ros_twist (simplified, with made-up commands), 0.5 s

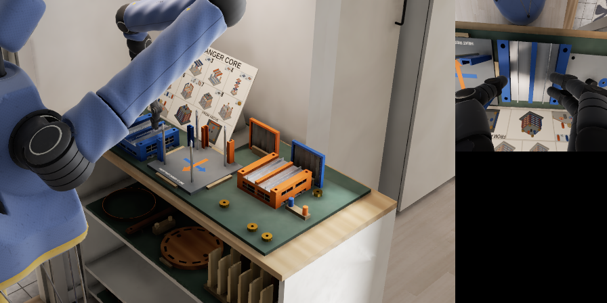R 589 159 120, 0 0 -100, -1 100 0, 79, tips 0 -58 177, 15 43 174, -15 43 174. Camera -581 -1558 1247, 57 64 -52, 75 -67 0

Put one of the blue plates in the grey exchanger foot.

twist: {linear: {x: 0.000, y: -0.003, z: -0.023}, angular: {x: 0.00, y: 0.00, z: 0.00}}
gripper: {position: 0.040}
thumb: {thumb_x: 0.000, thumb_y: 0.035, thumb_z: -0.032}
index: {index_x: 0.000, index_y: -0.031, index_z: -0.017}
middle: {middle_x: 0.000, middle_y: -0.031, middle_z: -0.017}
